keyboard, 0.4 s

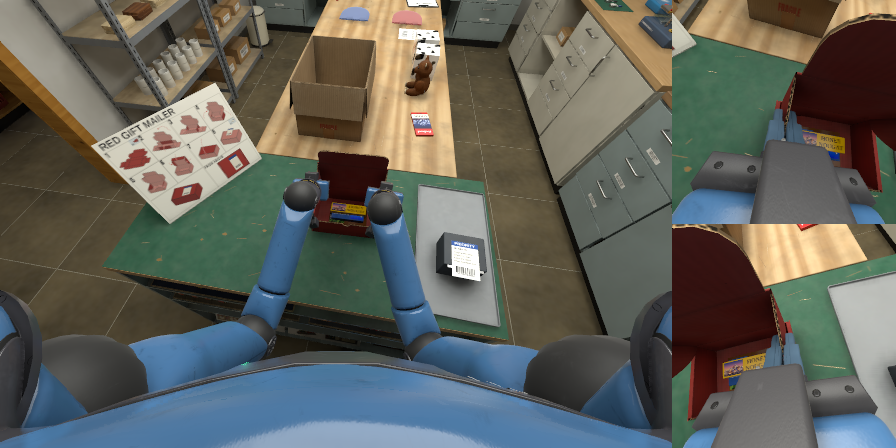R 143 619 495, 16 66 73, 98 1 -22, 6. L -58 616 529, 10 66 75, 99 -1 -12, 6. Base. Head 0 58. Camera 770, 0 85 53, 100 0 0

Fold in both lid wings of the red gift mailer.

R> a4 f28 s23 i5 q1 l1 x3 L> a4 f29 s24 i5 e1 l1 x3
